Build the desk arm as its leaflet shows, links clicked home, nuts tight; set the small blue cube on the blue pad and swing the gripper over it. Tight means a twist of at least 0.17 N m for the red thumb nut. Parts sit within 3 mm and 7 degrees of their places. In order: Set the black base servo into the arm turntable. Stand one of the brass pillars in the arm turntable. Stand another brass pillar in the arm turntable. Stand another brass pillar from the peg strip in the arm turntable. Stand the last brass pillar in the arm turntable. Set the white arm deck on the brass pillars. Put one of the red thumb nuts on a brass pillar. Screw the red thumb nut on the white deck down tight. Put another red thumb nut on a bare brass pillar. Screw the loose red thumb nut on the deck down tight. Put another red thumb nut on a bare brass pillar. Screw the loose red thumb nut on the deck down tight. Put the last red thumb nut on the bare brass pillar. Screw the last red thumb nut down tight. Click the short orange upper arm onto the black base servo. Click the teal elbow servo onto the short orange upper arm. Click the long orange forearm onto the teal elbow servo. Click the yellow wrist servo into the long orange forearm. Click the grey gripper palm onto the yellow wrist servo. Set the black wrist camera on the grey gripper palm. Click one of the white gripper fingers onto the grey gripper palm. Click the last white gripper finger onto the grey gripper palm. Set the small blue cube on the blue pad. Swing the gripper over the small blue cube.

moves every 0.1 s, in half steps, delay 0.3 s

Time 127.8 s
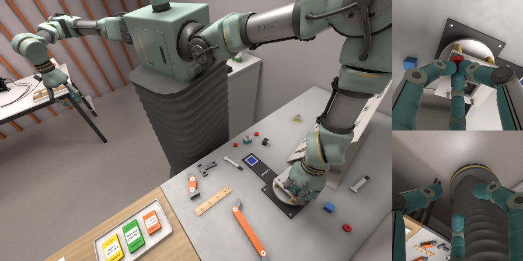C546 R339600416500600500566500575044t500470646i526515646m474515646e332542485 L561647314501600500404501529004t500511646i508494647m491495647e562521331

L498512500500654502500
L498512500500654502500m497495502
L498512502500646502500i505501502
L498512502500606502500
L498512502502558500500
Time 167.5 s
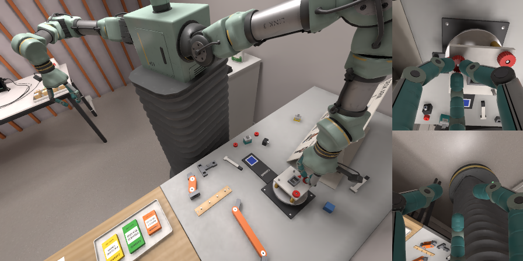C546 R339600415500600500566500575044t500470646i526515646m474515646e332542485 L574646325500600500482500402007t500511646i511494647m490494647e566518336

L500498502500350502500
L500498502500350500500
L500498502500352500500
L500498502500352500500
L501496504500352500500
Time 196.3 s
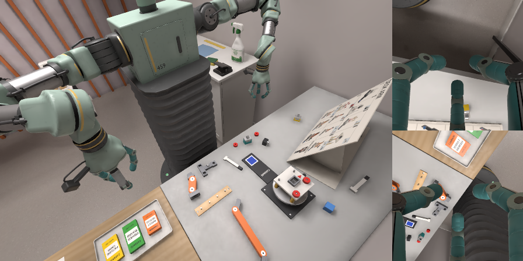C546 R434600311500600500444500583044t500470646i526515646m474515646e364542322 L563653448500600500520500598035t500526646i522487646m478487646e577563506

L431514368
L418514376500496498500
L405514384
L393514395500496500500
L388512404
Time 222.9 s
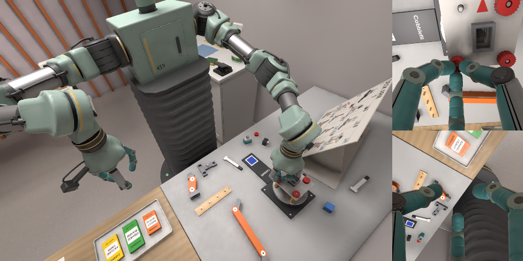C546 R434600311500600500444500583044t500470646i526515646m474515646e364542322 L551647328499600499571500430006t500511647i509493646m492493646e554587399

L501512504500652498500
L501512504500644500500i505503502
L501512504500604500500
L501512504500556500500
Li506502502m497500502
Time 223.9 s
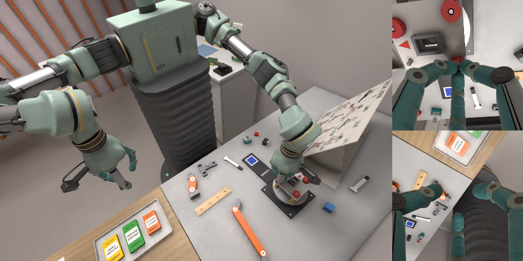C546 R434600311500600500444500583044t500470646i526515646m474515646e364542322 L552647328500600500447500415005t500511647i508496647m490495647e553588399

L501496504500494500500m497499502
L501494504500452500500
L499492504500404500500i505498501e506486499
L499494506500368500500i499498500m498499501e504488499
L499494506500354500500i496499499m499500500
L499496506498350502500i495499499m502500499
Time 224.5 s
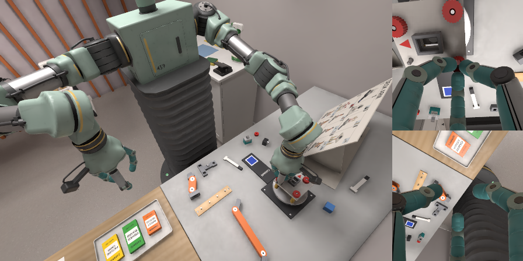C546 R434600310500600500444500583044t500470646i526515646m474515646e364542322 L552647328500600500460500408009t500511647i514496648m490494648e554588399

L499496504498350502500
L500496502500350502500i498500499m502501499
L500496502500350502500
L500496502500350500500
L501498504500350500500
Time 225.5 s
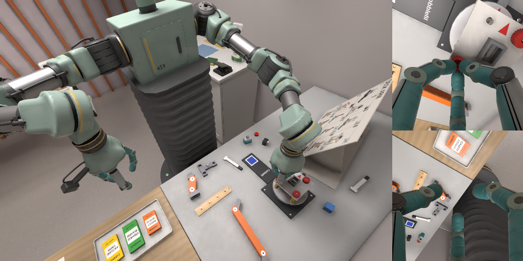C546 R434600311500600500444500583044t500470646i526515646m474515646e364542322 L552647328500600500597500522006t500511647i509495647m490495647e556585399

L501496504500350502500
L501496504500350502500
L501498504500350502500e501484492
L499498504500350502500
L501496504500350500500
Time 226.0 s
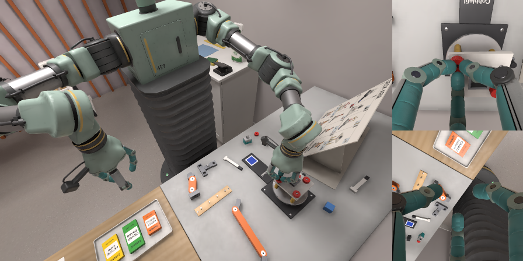C546 R434600311500600500444500583044t500470646i526515646m474515646e364542322 L552646328500600499522501597006t500511647i509495647m490495647e557583399

L501496504500350500500
L501496504500350502500
L501498504500350502500
L501498504500350502500
L498498502500350500500
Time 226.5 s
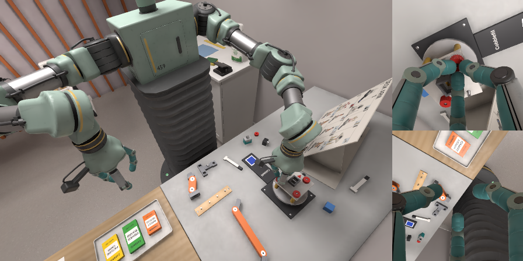C546 R434600311500600500444500583044t500470646i526515646m474515646e364542322 L552647328500600499422500563006t500511647i509495647m490495647e558580399

L499502504500358500500
L501508504500400500500
L501512504500456500500
L501510504500534500500
L499510504500594500500m501500499
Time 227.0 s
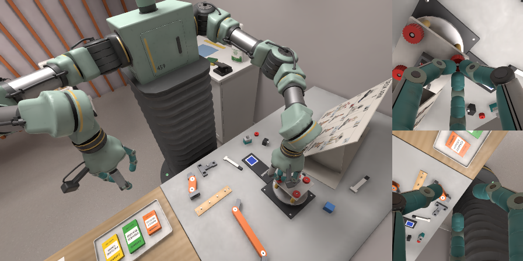C546 R434600311500600500444500583044t500470646i526515646m474515646e364542322 L552647328500600500409500459006t500511647i509495647m490495647e558578398

L499510504500634500500i501499501
L499508504500648500500i502499502
L499508504500652500500m502499500
L499508506500654500500
L499508506500654498500i504500502m503499499
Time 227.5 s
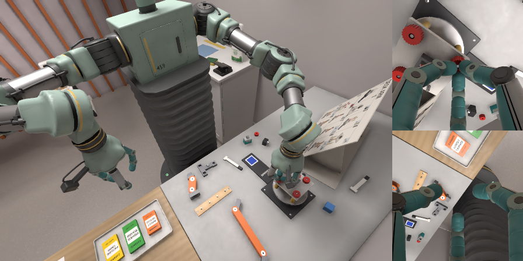C546 R434600311500600500444500583044t500470646i526515646m474515646e364542322 L552648328500600499400500500005t500511647i508495645m489495647e558579398

L499510506500654498500m503499499
L499510506502652498500
L499510506502652498500i505499503
L499510506502652498500m503500499
L499510506502654500500
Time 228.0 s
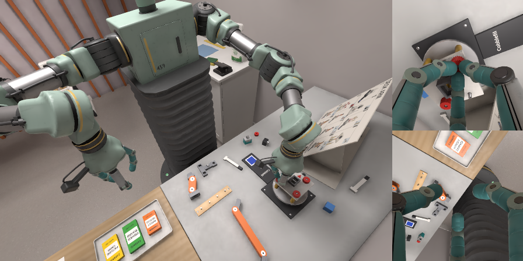C546 R434600311500600500444500583044t500470646i526515646m474515646e364542322 L552648327500600498456501590005t500511647i508495646m490494647e557582399

L501510508502654498500i506499503m503501499
L501510508502654498500
L501510508500652498500
L501510508500652498500i507499504
L501510508500652498500m502502499
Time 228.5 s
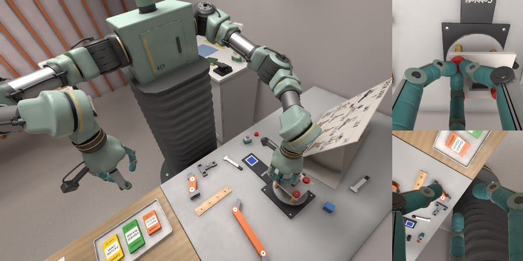C546 R434600311500600500444500583044t500470646i526515646m474515646e364542322 L551648327500600499562501578005t500511647i508495646m491493647e556584399

L503510508502652498500e491506495
L503510508502652498500t500499499i508499504e491504495
L503510506500652498500
L503510506500654498500
L503510506500654498500i509499504m502502498
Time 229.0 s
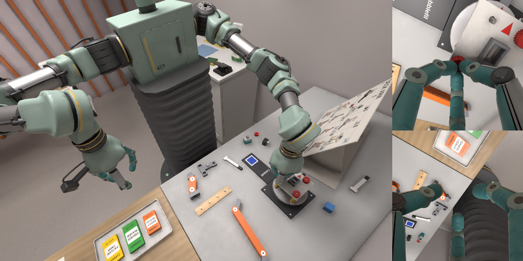C546 R434600311500600500444500583044t500470646i526515646m474515646e364542322 L551648328500600499598500479005t500511647i508495646m491494647e555585399

L503510506500654498500
L503510506500652498500m502503498
L503510506500652500500t500499500i510499504
L503510504500644500500m502503499
L503510504500604500500
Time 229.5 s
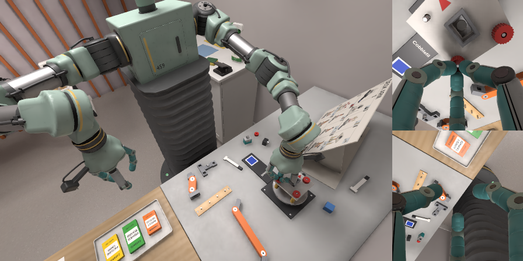C546 R434600311500600500444500583044t500470646i526515646m474515646e364542322 L551648328500600499523499403005t500511646i508494646m491494647e554587399

Li511500504
Lm502504498
hold
L501510504500502500500i512500504m503504498
hold
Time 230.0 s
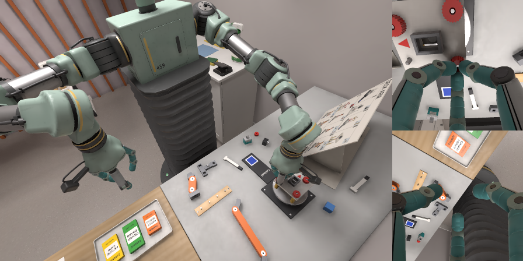C546 R434600311500600500444500583044t500470646i526515646m474515646e364542322 L552648328500600499448499415005t500511646i508494646m490494647e554587399

L501502504i513500505
L501496506500494500500
L501494504500452500500i513500505
L501494504500404502500m501501500
L501494504500368502500t500501500i499499499m499498501
L499492506500354502500i492500496
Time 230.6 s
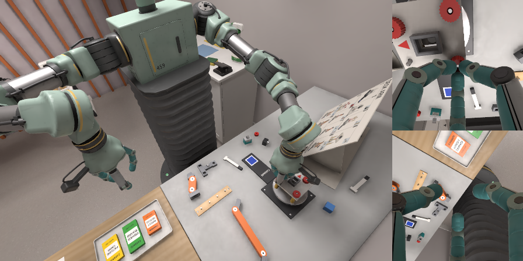C546 R434600311500600500444500583044t500470646i526515646m474515646e364542322 L551647328500600499450499414005t500510646i512496648m492497646e554587399

L499494506500350500500i491500496
L499496504500350500500i494500498m499499501
L500496502500350500500
L500496502500350502500e501486492
L501498504500350502500
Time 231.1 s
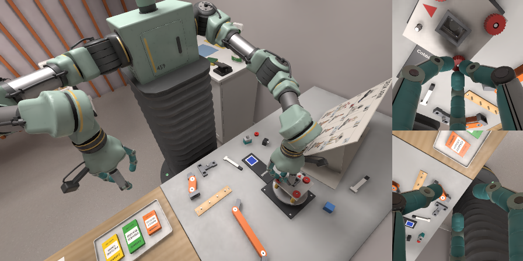C546 R434600311500600500444500583044t500470646i526515646m474515646e364542322 L552647328500600499544500410006t500511646i512495647m492495646e555586399

L501498504500350502500
L499496504500350502500
L501496504500350500500
L501498504500350500500
L501498504500350502500
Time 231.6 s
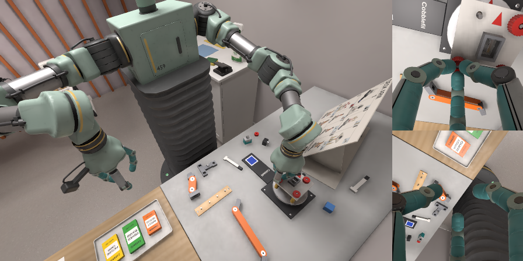C546 R434600311500600500444500583044t500470646i526515646m474515646e364542322 L552647328500600499600500500006t500511646i510495647m491495647e556584399

L498496502500350502500
L501496504500350502500
L498496502500350502500
L501498504500350500500
L501498504500350500500
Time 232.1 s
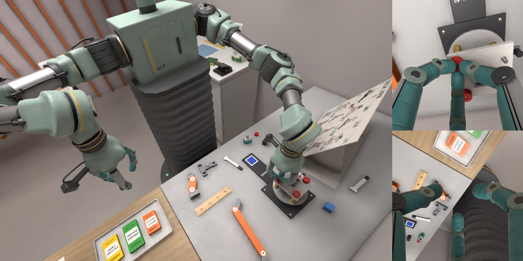C546 R434600311500600500444500583044t500470646i526515646m474515646e364542322 L552647328500600500543500590006t500511646i510495647m491495647e557582399

L501498504500350500500e498482490
L499496504500350502500
L501496504500350502500
L501496504500350502500
L501498504500350500500
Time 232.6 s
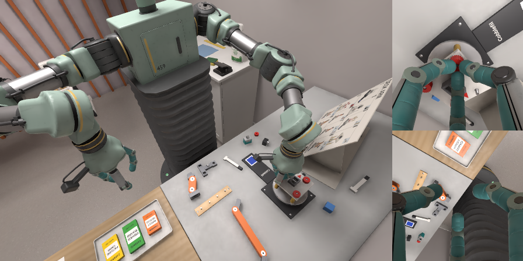C546 R434600311500600500444500583044t500470646i526515646m474515646e364542322 L552647328500600500438500578006t500511646i510495647m491495647e558579398

L501498504500350500500
L501502504500358500500
L501508504498400500500
L501512504498454500500
L499512504500526500500
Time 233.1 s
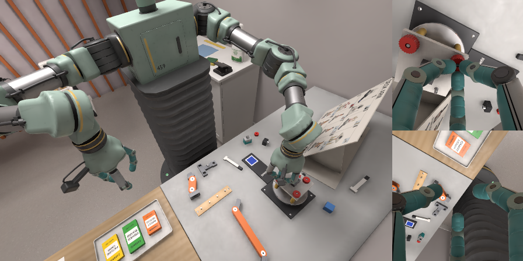C546 R434600311500600500444500583044t500470646i526515646m474515646e364542322 L552647328500600500402500478006t500511646i510495647m491495647e559576398

L499512504500582500500
L498512502500616500500i499499500
L498512502500628500500
L499512504500630500500m500498500
L497512505500632500500i501501500
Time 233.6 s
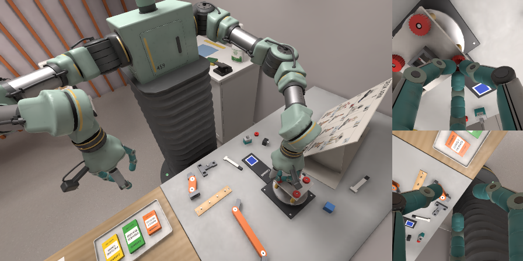C546 R434600311500600500444500583044t500470646i526515646m474515646e364542322 L552648328500600499404500473005t500511646i509494646m491496646e558577398

L497512505500632500500t500500501
L499512506500632500500m500498501
L499510506500630498500t500499500i498503499m503501499
L499510506500630498500t500496497i493505496m508504496
L499510506500632498500t500494497i491505495m510506495
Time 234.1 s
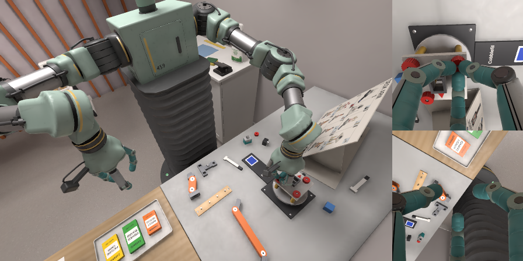C546 R434600311500600500444500583044t500470646i526515646m474515646e364542322 L552648328500600499423500563005t500510646i508494646m490495646e557579398

L501510504500624500500t500496498i493504496m507504496
L501508504500590500500t500495498i493504496m507504496
hold
hold
L501508504t500496498
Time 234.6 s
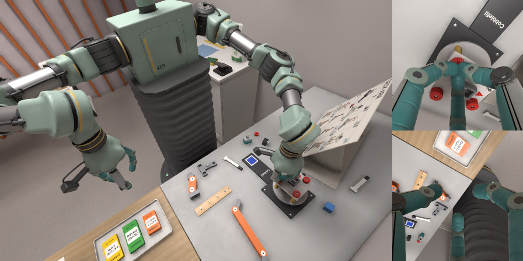C546 R434600311500600500444500583044t500470646i526515646m474515646e364542322 L551648328499600499505501600000t500508644i506497645m494497645e557582398

hold
L501506504m506503497
L501500504t500501500i498501499m502501499
L501494504t500508502i506496501m494496501
Lt500513502i512493502m488493502
Lt500513502i511493502m489493502
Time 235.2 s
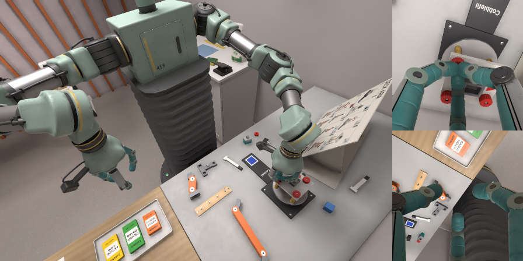C546 R434600311500600500444500583044t500470646i526515646m474515646e364542322 L551648328499600499517501599000t500508644i506497645m494497645e557582398

Lt500507501i508495502
hold
Li501499500
L501496504
hold
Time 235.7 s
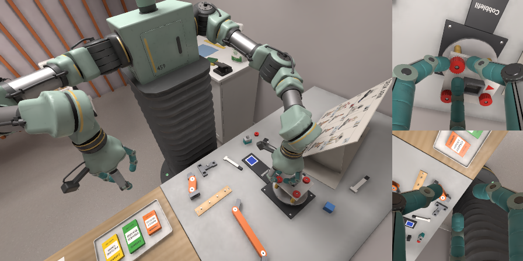C546 R434600311500600500444500583044t500470646i526515646m474515646e364542322 L552648328499600499517501598026t500522647i518490647m482490647e557582399

L501498504
L500504502
L500510502502502498500
L500514500
L500512502t500495500i496502500m504502500
Lt500494500i496503500m505503500
L501502504t500494500i496503500
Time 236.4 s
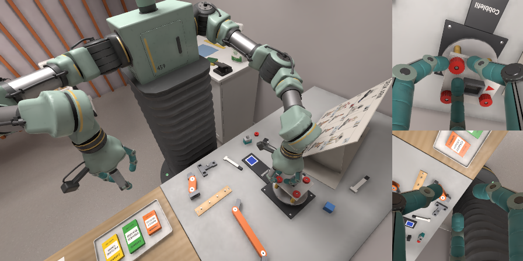C546 R434600311500600500444500583044t500470646i526515646m474515646e364542322 L552649328500600500518500598027t500522647i518489647m482489647e556582398

Lt500499500i500501500m505503500
Lm503502499
Lt500492497i491505496m508505496
Lt500486494i483510491m514509491
Lt500483492i479512488m518510489
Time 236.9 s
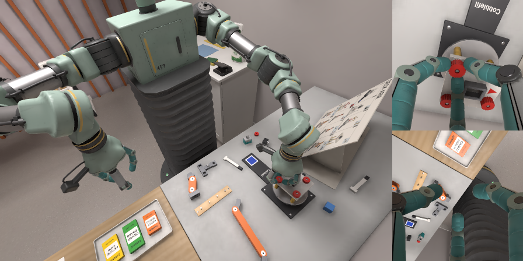C546 R434600311500600500444500583044t500470646i526515646m474515646e364542322 L552650327501600500518500598019t500518647i516491647m486492647e555583398

L499498504498502500500t500483491i478512487m519511488
L499498504498516500500t500486493i482510489m516509490
L499498504498530500500t500488494i484509491m514508492
L500498502500542500500i485509491m514507492
L501498504500546500500i485510491
L501498504500546500500i486511492
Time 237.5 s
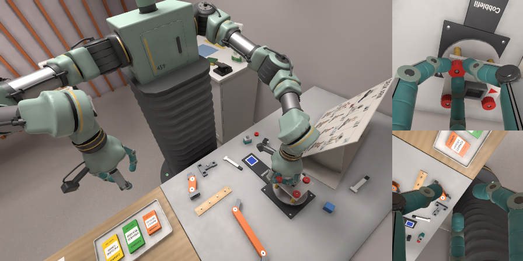C546 R434600311500600500444500583044t500470646i526515646m474515646e364542322 L552651328500600500526500597016t500516647i514491647m487493646e556583398

L501498504500546500500m516505492
L501498504500546500500t500489495i487512492
L501498504500546500500
L501498504500546500500m516504492e495496493
L501498504500546500500
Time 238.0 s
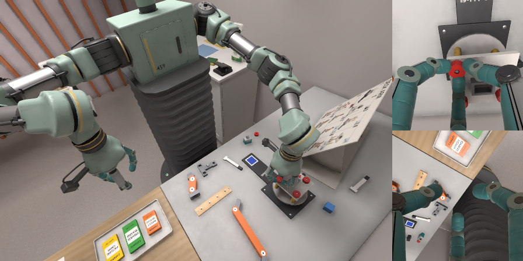C546 R434600311500600500444500583044t500470646i526515646m474515646e364542322 L552651327500600500557500582015t500515646i513490646m486494646e555584398

L501498504500546500500t500488494i487513491m518504491
L501498504500546500500t500487493i485515489m520505489
L499498504500546500500t500485493i483516488m522506488
L499498504500546500500t500485492i482517487m522507487
L499498504500548500500
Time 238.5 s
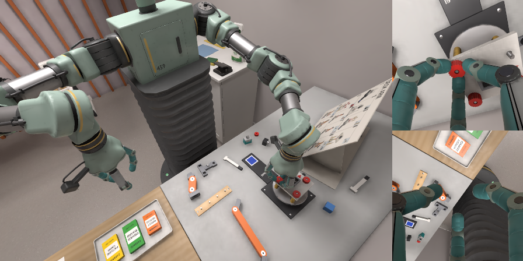C546 R434600311500600500444500583044t500470646i526515646m474515646e364542322 L552651327500600500581500558015t500515646i513490646m486494646e555584398

L499498504500544500500m523506487
L501496504500532500500
hold
Li483518487m523504487
hold
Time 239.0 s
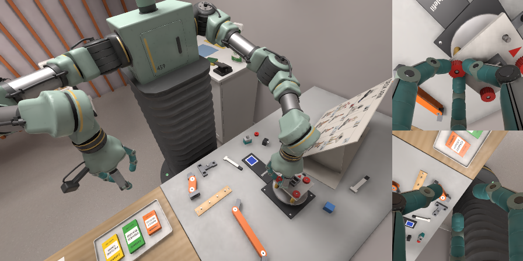C546 R434600311500600500444500583044t500470646i526515646m474515646e364542322 L552651327500600500596500529015t500515646i513490646m486494646e555584398

hold
hold
Li484519487m524503487
hold
L501496506
